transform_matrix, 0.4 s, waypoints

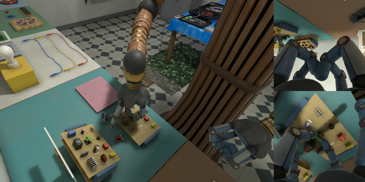R 507 -50 64, 0 2 -100, -18 98 2, 19, tips 0 -20 178, 115 0 177, 0 19 179, -116 0 177. L 397 274 138, 73 -26 -63, -18 82 -54, 0, tips 0 5 97, 6 -5 109, 0 -13 126, -9 4 120. Base. Camera 756 315 652, -42 -58 -70, -84 53 6
right matrix: -0.984 -0.180 0.005 0.507 -0.180 0.983 0.022 -0.050 -0.008 0.021 -1.000 0.064; gripper: 0.019; thumb: 0.000 -0.020 0.178; index: 0.115 0.000 0.177; middle: 0.000 0.019 0.179; ring: -0.116 0.000 0.177
left matrix: -0.658 -0.180 0.731 0.397 -0.510 0.821 -0.258 0.274 -0.554 -0.542 -0.632 0.138; gripper: 0.000; thumb: 0.000 0.005 0.097; index: 0.006 -0.005 0.109; middle: 0.000 -0.013 0.126; ring: -0.009 0.004 0.120
base: 0.000 0.000 0.000

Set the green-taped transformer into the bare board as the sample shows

right matrix: -0.984 -0.180 0.005 0.510 -0.180 0.983 0.022 -0.052 -0.009 0.021 -1.000 0.062; gripper: 0.004; thumb: 0.000 -0.013 0.174; middle: 0.000 0.007 0.173
left matrix: -0.658 -0.179 0.731 0.397 -0.509 0.821 -0.257 0.274 -0.555 -0.542 -0.632 0.138; thumb: 0.000 0.008 0.161; index: 0.010 -0.002 0.028; middle: 0.000 -0.011 0.026; ring: -0.015 -0.002 0.024
